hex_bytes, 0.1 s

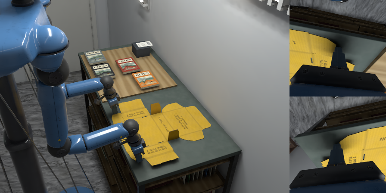R -18 1167 1069, 17 98 5, -37 2 93, 0. L -165 1167 1440, 15 99 8, -37 -1 93, 0. Base. Camera 1189, 0 59 81, 100 -1 0

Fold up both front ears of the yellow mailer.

7E782E78C800800800FFF7E47D278F800800800FF1800800800
